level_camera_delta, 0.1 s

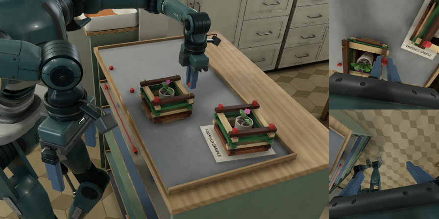R -144 490 467, 0 100 0, -32 0 -95, 110. L 117 631 968, 0 100 1, 36 0 -93, 16. Base. Camera 781, 3 61 79, 100 -5 0

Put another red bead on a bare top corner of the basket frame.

R500500500 L501512503500500500485 B500500500
